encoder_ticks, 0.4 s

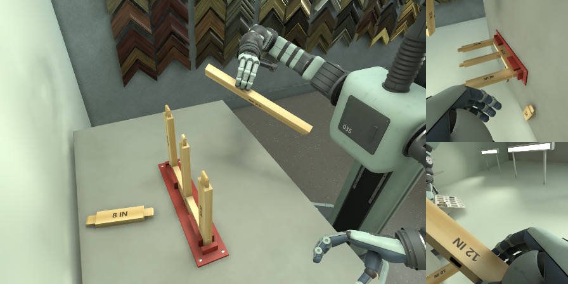R joints 124 75 85 125 20 -11 -79, 458 -121 289, 52 55 -66, 24 64 72, 34, tips 12 16 104, 17 62 105, 3 63 105, -11 62 102. L joints 160 15 -43 126 -65 3 -117, 491 306 145, 79 15 -59, -27 95 -12, 57, tips 12 -4 104, 18 -74 106, 3 -74 105, -11 -75 102. Torso joints 571. Base. Camera 791 438 637, -31 -71 -63, -92 39 1
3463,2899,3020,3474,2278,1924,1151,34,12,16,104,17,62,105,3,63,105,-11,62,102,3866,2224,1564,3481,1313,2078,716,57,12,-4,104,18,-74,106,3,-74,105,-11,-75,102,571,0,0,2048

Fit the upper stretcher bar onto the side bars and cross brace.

3363,2839,2975,3455,2078,2145,1061,19,14,44,95,17,46,101,4,54,103,-10,58,101,3866,2224,1564,3481,1313,2078,716,58,12,-4,104,18,-74,106,3,-74,105,-11,-75,102,571,0,0,2048
